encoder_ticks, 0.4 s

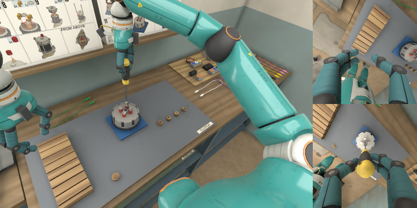R joints 120 42 -73 58 -76 106 -88, 572 -107 335, -1 1 -100, 69 -73 -1, 24, tips 0 -21 145, 12 20 146, -12 19 147. L joints 100 64 -53 97 -79 109 -2, 479 209 292, 0 0 -100, 50 -87 0, 30, tips 0 24 145, 12 -23 147, -12 -23 147. Torso joints 455. Base. Camera 130 133 692, 50 -47 -73, -60 -79 9
3412,2520,1213,2707,1182,3249,1041,24,0,-21,145,12,20,146,-12,19,147,3182,2780,1440,3150,1152,3294,2021,30,0,24,145,12,-23,147,-12,-23,147,455,0,0,2048

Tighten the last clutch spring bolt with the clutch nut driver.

3392,2539,1242,2742,1173,3259,528,8,0,-8,141,12,9,142,-12,9,143,3178,2778,1438,3148,1150,3292,2019,30,0,24,145,12,-22,147,-12,-23,147,456,0,0,2048
